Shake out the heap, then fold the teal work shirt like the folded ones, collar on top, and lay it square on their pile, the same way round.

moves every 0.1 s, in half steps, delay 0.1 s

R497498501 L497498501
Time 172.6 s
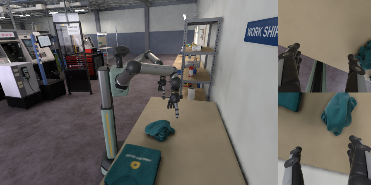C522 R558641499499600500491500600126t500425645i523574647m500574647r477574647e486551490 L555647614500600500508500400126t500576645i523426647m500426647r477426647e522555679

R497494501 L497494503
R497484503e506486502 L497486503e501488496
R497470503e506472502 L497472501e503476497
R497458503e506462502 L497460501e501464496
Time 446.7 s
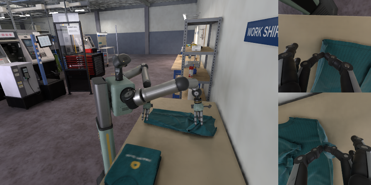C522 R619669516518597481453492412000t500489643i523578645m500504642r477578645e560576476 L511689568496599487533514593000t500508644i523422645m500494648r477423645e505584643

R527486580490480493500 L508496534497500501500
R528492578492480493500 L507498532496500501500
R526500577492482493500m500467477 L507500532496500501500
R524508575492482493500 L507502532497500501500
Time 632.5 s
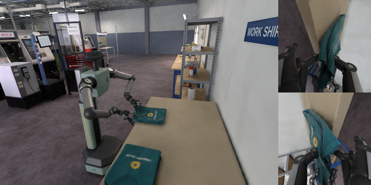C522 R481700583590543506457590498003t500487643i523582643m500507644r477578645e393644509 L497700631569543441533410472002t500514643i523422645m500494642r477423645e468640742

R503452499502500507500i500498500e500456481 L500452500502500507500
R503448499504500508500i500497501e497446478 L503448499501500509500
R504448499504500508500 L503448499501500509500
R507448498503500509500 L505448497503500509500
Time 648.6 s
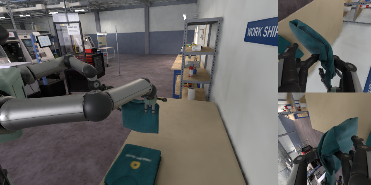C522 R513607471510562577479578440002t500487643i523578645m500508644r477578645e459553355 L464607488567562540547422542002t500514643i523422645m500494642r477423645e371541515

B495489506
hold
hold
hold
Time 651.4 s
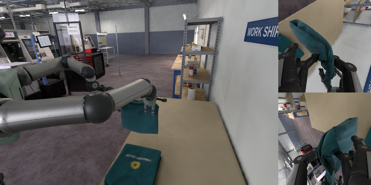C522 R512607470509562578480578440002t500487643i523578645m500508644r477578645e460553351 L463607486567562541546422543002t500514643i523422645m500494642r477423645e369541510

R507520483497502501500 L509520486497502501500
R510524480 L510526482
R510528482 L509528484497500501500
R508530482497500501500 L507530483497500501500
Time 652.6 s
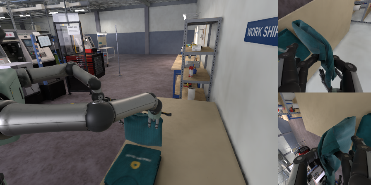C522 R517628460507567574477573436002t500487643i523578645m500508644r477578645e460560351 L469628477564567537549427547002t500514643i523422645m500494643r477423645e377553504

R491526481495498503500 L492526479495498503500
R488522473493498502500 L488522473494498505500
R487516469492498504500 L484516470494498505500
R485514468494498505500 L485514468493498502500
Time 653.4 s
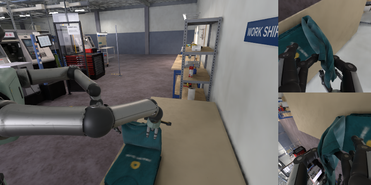C522 R513638448502574567475566429002t500487643i523578645m500508644r477578645e460561345 L465638465560574532552434555002t500514643i523422645m500494643r477423645e382558499

R486512470494498505500 L485512468494500505500
R485512468492498504500 L487512469494500505500
R487508475493498502500 L487508475495498503500
R491504482495500503500 L489504482495498503500
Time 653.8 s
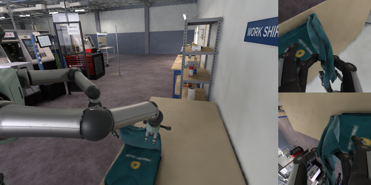C522 R511641441499577564474561425002t500487643i523578645m500508644r477578645e460561342 L463641458557577529554438558002t500514643i523422645m500494643r477423645e384561496

R492500491 L493502489
hold
hold
hold
hold
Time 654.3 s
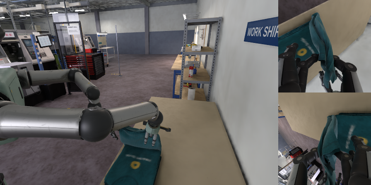C522 R510642439498578563473560425002t500487643i523578645m500508644r477578645e460560340 L462642456556578528554440559002t500514643i523422645m500494643r477423645e384562494

hold
hold
R496496501
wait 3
R494502494498498499500 L494502494498500499500
R492506485497498501500 L492506485496498501500
R491512476495498503500 L491512476495498503500
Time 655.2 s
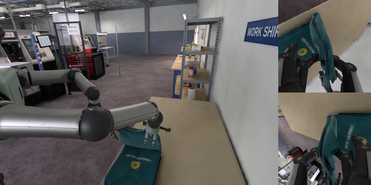C522 R510642438497578562474559424002t500487643i523578645m500508644r477578645e460560340 L462642455556578527554441560002t500514643i523422645m500494643r477423645e384562494

R488518471492498504500 L488514471494498505500
R487518469492496504500 L486518470492496504500
R487518469492496504500 L488520471492496504500
R488520471492496504500 L488520471492498504500
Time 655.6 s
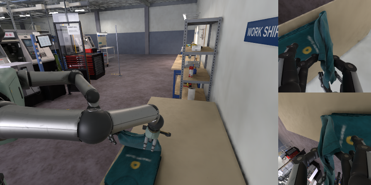C522 R508647431493581558474554420002t500488643i523578645m500508644r477578645e460561338 L460647448552582525554446564002t500514643i523422645m500494643r477423645e386566490

R490522474492498506500 L488518471492498504500
R490522474492498506500 L488522471491496503500
R488522473491496503500 L488524471491496503500
R488524471491496503500 L488524473491498503500
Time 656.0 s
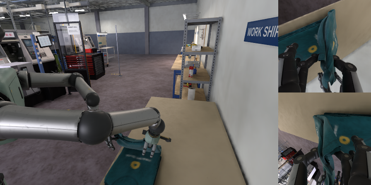C522 R507652425490584553473549417002t500488643i523578645m500508644r477578645e460561338 L458652442550584521554451568002t500514643i523422645m500494643r477423645e387569488

R490524474490498505500 L488524473492498506500
R489526475490498505500 L489524475492498506500
R489526475491496503500 L490526474491498503500t500474486
R488526473492496504500 L490526474491498503500
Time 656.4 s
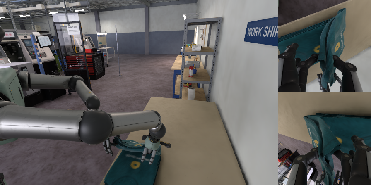C522 R505658419486587547474542413002t500488643i523578645m500508644r477578645e460562340 L456658436546587516554457572002t500514643i523422645m500493643r477423645e388573486

R487526475493498502500 L489526475493498502500
R489526475493498502500 L489526475495498503500
R490526474493498502500 L489526475495496503500
R489526475495498503500 L489528475493496502500m500535475
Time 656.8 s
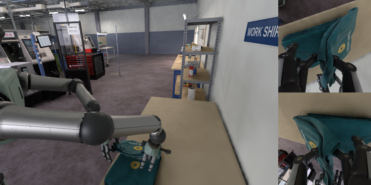C522 R503664414483589542475537411003t500488643i523578645m500508644r477578645e460564340 L455664430544589513554462575002t500513643i523422645m500493643r477423645e388578483

R488528477495496503500 L489528475493498502500
R488528477493496502500 L488528477493498502500e505512485
R488526477493498502500 L488528477495498503500e505514485
R489526475495498503500 L488526477495498503500
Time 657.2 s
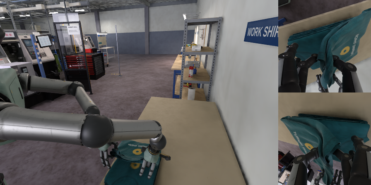C522 R501672408480591537476533409003t500488643i523578645m500508644r477578645e460567341 L453672424542590509553467578002t500513643i523422645m500493643r477423645e389582479

R489526475495496503500t500526485 L487526475496496501500
R486528477 L488528477496496501500
R488526477496498501500 L488528479
R490522480496498501500 L491522482497498501500
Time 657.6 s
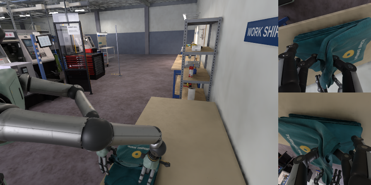C522 R499678403478591535477530407003t500488643i523578645m500508644r477578645e460569341 L451678420541591508552470580002t500513643i523422645m500493643r477423645e388586476

R493512489 L493514487497498501500
R494506494 L494506494
L494500498498500499500
hold
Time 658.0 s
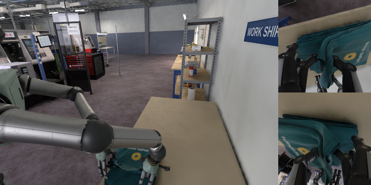C522 R499681400478591534478529407003t500488643i523578645m500508645r477578645e459571341 L450681417540591507551471581002t500513643i523422645m500493643r477423645e388589474

R496498501
L498498499
hold
hold
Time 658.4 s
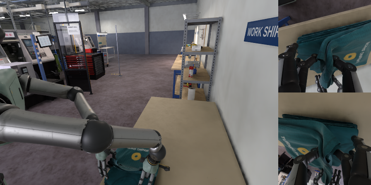C522 R499681401478592534478529407003t500488643i523578645m500508645r477578645e459571341 L450681417540591507551472581002t500513643i523422645m500493643r477423645e388589474

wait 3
R495500496500498500500 L495500496
R492502491 L494502492503500499500
R490504484503500499500 L492506487
R489506482504500499500 L491508482504498499500
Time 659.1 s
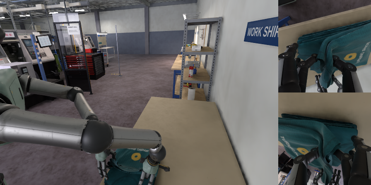C522 R498682400477591534479529407003t500488643i523578645m500508645r477578645e459572339 L450681416540591508551471581002t500513643i523422645m500493643r477423645e389590472

R490508480503498499500 L491508481504498499500
R491508482503498497500 L490508480505498497500
R491508481503498497500 L490508484
R490510480504498499500 L491508482503498499500
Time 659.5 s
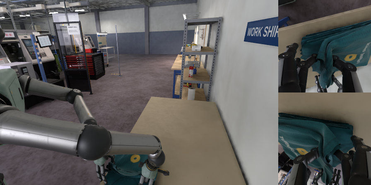C522 R497683396478591536480532407003t500488643i523577645m500508645r477578645e459572335 L449683412541591511550468580002t500513643i523422645m500493643r477423645e389591468

R490510484 L492506485503500499500
R493506489503500499500t500524487m500465476r500499500 L493504489503500499500
Rt500526485m500462472 L495502494
Rt500524487i500499501m500464475
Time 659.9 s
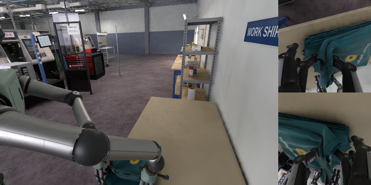C522 R496685392479590538481534408003t500488643i523578645m500508645r477577645e458573331 L448685409542590513549466580002t500513643i523422645m500493643r477423645e390593464

R496498501t500519491i500497502m500471482r500498501
Rt500513495i500494502m500479489r500496502
Rt500511496i500497501m500482491r500498501
Rt500512495m500480490r500500501
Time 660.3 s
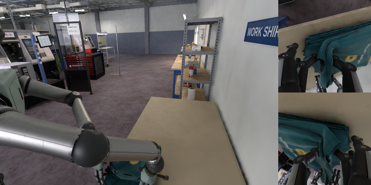C522 R496685392479590538481534408003t500488643i523578645m500509645r477576645e458573331 L448685409542590513549465580002t500513643i523422645m500493643r477423645e390593463

Rt500515494i500499500m500477488r500501500
R497498501502500501500t500511495i500503499m500482490r500504499 Lt500479489i500497498m500529481r500497499
Rt500496500i500505498m500501498r500510495 Lt500497498i500487493m500507496r500488494
R496498501t500480502i500516491m500520501r500521488 Lt500517502i500481488m500480503r500479487
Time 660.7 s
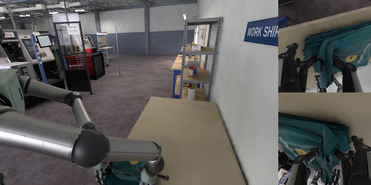C522 R496685392478590538481534408004t500487643i523579645m500509645r477577646e458573331 L448685409542590513549465580003t500514643i523421645m500493643r477421645e390593463

Rt500476501i500518488m500526501r500523485 Lt500523502i500482489m500472503
R496498499t500476501i500517489m500527501r500517488 Lt500526502i500487491m500468503r500487491
R497496497t500487500i500511492m500514500r500509493 L496498499t500516501i500491493m500482501r500492494
R495496496i500507495m500505500r500504496 L495496496t500507500m500494500
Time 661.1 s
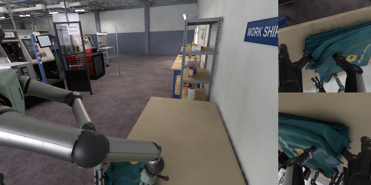C522 R496686392478590538481535408051t500466645i523598633m500534646r477598633e458573331 L448685408542590513549466580050t500534645i523400632m500466647r477400632e390593463

R495496496t500499500r500503497 L495496494t500501500r500498498
R495496494i500503497 L494496494i500499499
R494496492i500502498m500499500 L494498494t500497500m500504500
R492496491i500502498 L495498490t500493499i500503502m500510499r500502501
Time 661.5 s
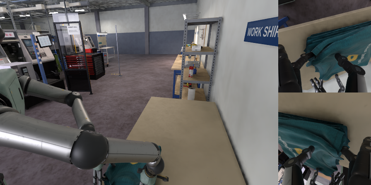C522 R495685390478590539481535408056t500463645i523601631m500536646r477602629e458573329 L447685407542590513549466580055t500537645i523398629m500464646r477400631e390593462

R493496489 L493496487t500492499i500506505m500511499r500505504
R492496487i500503497 L492496487i500506505m500508499r500506505
R490496484 L492498485t500504501i500497498m500494501r500494495
R491496482497500501500 L491498482498500499500t500506501m500491501r500491492
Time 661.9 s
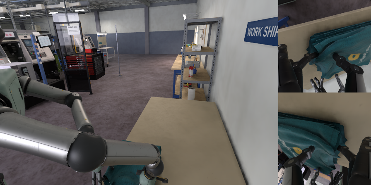C522 R494685388478590539481535408055t500463645i523601631m500536646r477602629e457572327 L446685404542590513549466580039t500531644i523403634m500474646r477407637e390594460

R491496481496500501500 L489496482496500501500r500492493
R490496480495500503500 L490494480495500503500t500503500
R488496477495500503500 L490494478495500503500r500496496
R488494477495500503500 L490494478495500503500
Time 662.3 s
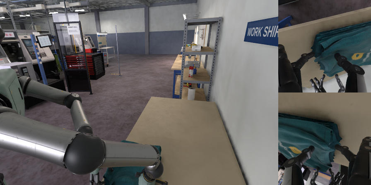C522 R493685383477591536480531407055t500463645i523600631m500536646r477602629e457571324 L445684399541591510549469581054t500537645i523398630m500465647r477400632e390595458

R488494477493500502500 L488494477495500503500
R490492478493500502500 L488494479493500502500
R491490481 L489492482
R490486484496500501500 L492486485496500501500
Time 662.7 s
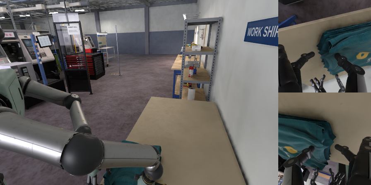C522 R491684378476592532479528406055t500463645i523600631m500536646r477602629e457569322 L443684395539592507550473582054t500537645i523398629m500465647r477400632e390595457

R491480489 L493478487
R494470492497500501500 L495470494
R495462496 L495464496
R496454501 L496456499
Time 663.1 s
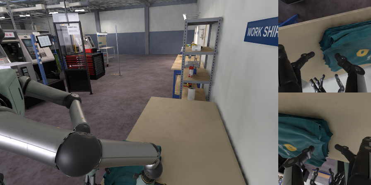C522 R490679376475592530479525405055t500463645i523600631m500536646r477602629e456567319 L442678392539592505550474583054t500537645i523398629m500465647r477400632e390594457

R496452499 L496452501
R497454501 L498454499e513472500
R496462501 L498464499499500502500e513468498
R496476499 L497478501e509476499
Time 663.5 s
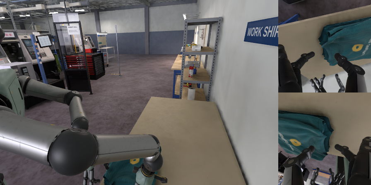C522 R490669376475592530479525405055t500463645i523600631m500536646r477602629e456561316 L442669392539592505550474583054t500537645i523398629m500465647r477400632e392590457

L497490501
hold
hold
R497496503t500499500m500501500 L496498501
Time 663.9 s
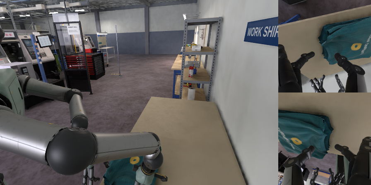C522 R490667376475592530479525405055t500463645i523600631m500536646r477602629e455560315 L442667392538592505550475583054t500537645i523398629m500465647r477400632e393587457

R500490506501500498500t500496500m500504500 L496492507t500504500m500496500
R503482509501500496500t500492500m500507500 L495484515502500501500t500507500m500493500e508476509
R508474515501500496500t500490500m500510500 L496474526503500503500t500510500m500490500e513456511
R510468520500500494500t500488500m500512500 L496468532505500504500t500512500m500488500e513452512
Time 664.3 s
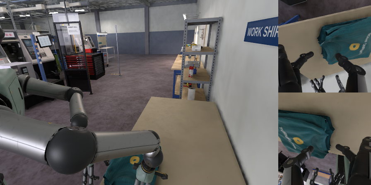C522 R492664378477592531480526406067t500457645i523600631m500542646r477602629e455559315 L442664395537593506551474582065t500542645i523398629m500459647r477400632e395582459

R512466521501502492500t500487500m500512500 L495466536505500504500t500513500m500488500e511448518
R510466520502502492500t500487500m500512500 L495466536505502506500t500513500m500488500e510446516
R512464521502500494500t500487500m500512500 L495466536505502506500t500513500m500488500e507446517
R512464521500500494500t500486500m500512500 L495466534505500504500t500513500m500488500e507442513
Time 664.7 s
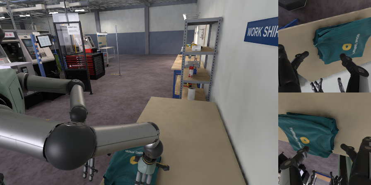C522 R495658382482593532480528406091t500445645i523600631m500554647r477602629e455556315 L441658402535593508552473581090t500554645i523398629m500446647r477400632e396573462

R512464523501500492500t500488500m500512500 L495466534505500504500t500512500m500488500e505442512
R512466521502500492500t500487500m500512500 L495466536505500506500t500511500m500488500e501446509
R512466521502502492500t500492501m500511500 L495466536505502506500t500511500m500489499e499444510
R512464521502502492500 L495466534505502504500t500507500e499446508
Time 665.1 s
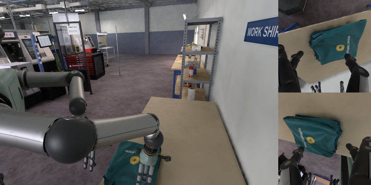C522 R499650387488594533482531407125t500429645i523600631m500572647r477602629e456552316 L441650411531594512554472580122t500569646i523398629m500429647r477400632e397557466

R510466520502500494500t500495500 L494466534505500504500t500506499m500497500e496442507
R512464523502500494500e503482516 L495466536505500506500e496444507
R512466521501502492500 L495466536505502506500e492444506
R512464523501502492500m500499500 L495466536505502506500e491442503
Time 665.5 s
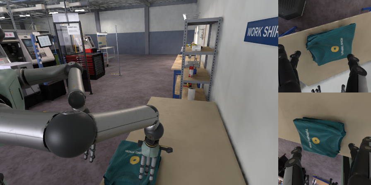C522 R502644391492594534483532407126t500424645i523600631m500575647r477602629e456550317 L440644418528595515555471579126t500574645i523398629m500426646r477400632e396548468

R510466520500500494500 L495468536505500504500t500501500e490452505
R512464521502500492500 L495466534505500504500e489458507
R512466521502500492500 L495466536505500506500e487458507
R512466521502500492500 L495466536505500506500e486456504
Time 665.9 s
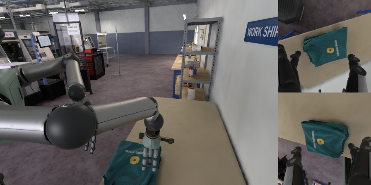C522 R505637395497594535484534407126t500424645i523600631m500574647r477602629e456547319 L440637425525595518556470577126t500576645i523398629m500426647r477400632e394536470

R512464523502502494500 L495466534505502504500e486460504
R512464523502502494500 L495466534505502504500e484460503
R512466521501500492500 L495466536505500506500e484458499
R511468518501500492500 L494468534505500506500e485464501
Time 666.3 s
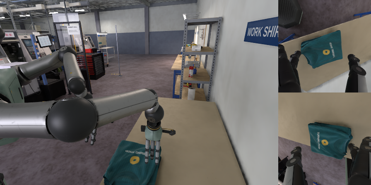C522 R509629400502593536485536408126t500424645i523600631m500574647r477602629e456544321 L439629433522595522558469575126t500576645i523398629m500426647r477400632e390526472

R507472517502502494500 L493474527
R505480512501502496500 L496482520504500501500
R500488506 L496488511
hold
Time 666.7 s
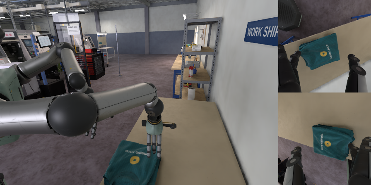C522 R511624403506593537486537408126t500424645i523600631m500574647r477602629e457542322 L439624439520595524559469575126t500576645i523398629m500426647r477400632e387520473

hold
hold
hold
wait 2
R497498501
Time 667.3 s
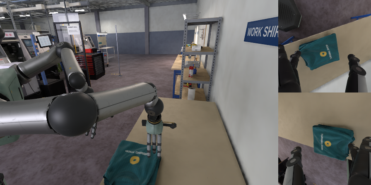C522 R511624403506593537486538408126t500424645i523601631m500574647r477602629e456541322 L438624439520595524559469575126t500576645i523398629m500426647r477400632e387519473

hold
hold
hold
hold
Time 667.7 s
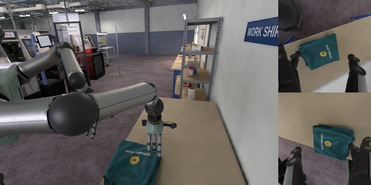C522 R512624403506593537486538408126t500424645i523601631m500574647r477602629e457541323 L439624439520595524559469575126t500576645i523398629m500426647r477400632e387519473

hold
hold
hold
hold
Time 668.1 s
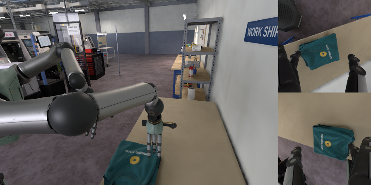C522 R512624404506593537486538408126t500424645i523601631m500574647r477602629e457541323 L439624439520595524559469575126t500576645i523398629m500426647r477400632e387519473

done
